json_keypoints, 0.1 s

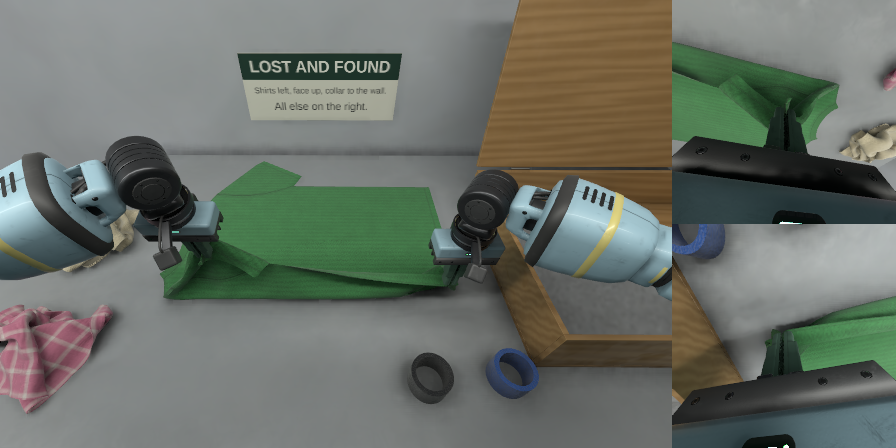R 489 -227 91, 0 0 -100, 0 100 0, 3. L 496 242 168, 20 1 -98, 0 100 0, 3. Base. Head 0 46. Camera 138 0 607, 70 0 -72, 0 -100 0
{"right": {"points": [488.9, -228.1, 210.8, 489.5, -239.1, 90.8, 489.4, -215.8, 90.9]}, "left": {"points": [472.1, 241.3, 286.1, 496.0, 253.7, 168.5, 496.1, 230.2, 168.4]}, "base": [0.0, 0.0, 0.000], "head": [-0.001, 0.800]}

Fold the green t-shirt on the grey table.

{"right": {"points": [504.6, -228.1, 209.8, 505.5, -238.2, 89.8, 505.4, -216.8, 89.9]}, "left": {"points": [503.5, 241.3, 279.8, 532.5, 252.3, 163.4, 532.6, 231.6, 163.3]}, "head": [-0.001, 0.799]}
